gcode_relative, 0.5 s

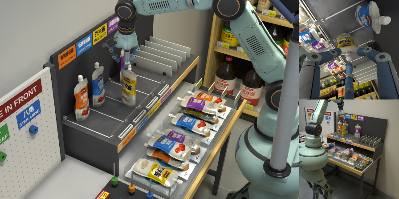R 572 89 390, 10 -14 -99, 58 -79 17, 41, tips 0 -28 147, 24 14 146, -25 14 147. Base. Camera -100 1261 1214, 34 -72 -60, -89 -46 4

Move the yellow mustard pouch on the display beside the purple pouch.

G91 G1 X-4.3 Y-21.0 Z-0.9 A-0.2 B0.1 C-34.1 S40.9
